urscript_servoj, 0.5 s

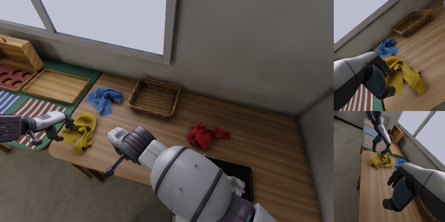R joints 114 39 -98 118 72 -47 16, 604 51 123, 0 -1 -100, 37 93 -1, 50, tips 21 23 153, 30 93 155, 6 93 154. L joints 85 82 -78 134 34 -64 75, 561 352 68, -1 0 -100, -99 -15 1, 41, tips 21 -28 153, 30 -89 154, 6 -90 154. Torso joints 410. Base. Camera 440 -192 777, 54 22 -81, 46 -89 7
servoj([1.9898, 0.6854, -1.7025, 2.0608, 1.2532, -0.8154, 0.2713]) # right
rq_move(149) # right
set_thumb([0.021, 0.023, 0.153]) # right
set_index([0.030, 0.093, 0.155]) # right
set_middle([0.006, 0.093, 0.154]) # right
servoj([1.4824, 1.4304, -1.3695, 2.3434, 0.5986, -1.1172, 1.3130]) # left
rq_move(167) # left
set_thumb([0.021, -0.028, 0.153]) # left
set_index([0.030, -0.089, 0.154]) # left
set_middle([0.006, -0.090, 0.154]) # left
set_torso([0.410])
set_base([0.000, 0.000, 0.0000])

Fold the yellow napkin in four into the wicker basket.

servoj([1.9913, 0.6863, -1.7015, 2.0619, 1.2550, -0.8160, 0.2709]) # right
rq_move(148) # right
set_index([0.030, 0.094, 0.155]) # right
servoj([1.4477, 1.3970, -1.4304, 2.3004, 0.4916, -1.0816, 1.3806]) # left
rq_move(168) # left
set_thumb([0.022, -0.027, 0.154]) # left
set_middle([0.006, -0.089, 0.155]) # left
